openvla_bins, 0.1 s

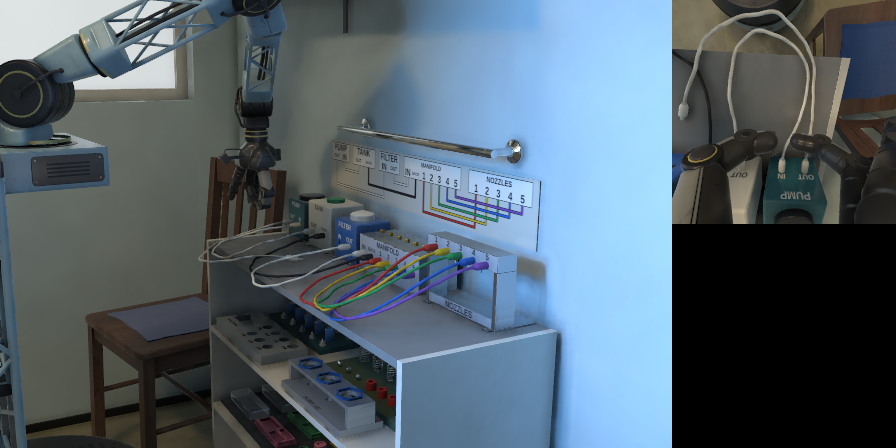R -204 -44 2069, 1 98 22, -46 -19 87, 14, tips 0 -20 158, 30 125 157, 0 18 160, -30 122 159. Camera 491, 0 -98 -21

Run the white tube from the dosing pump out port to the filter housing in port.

128 132 109 129 136 130 24 128 128 128 128 128 128 128 128 128 128 128 128
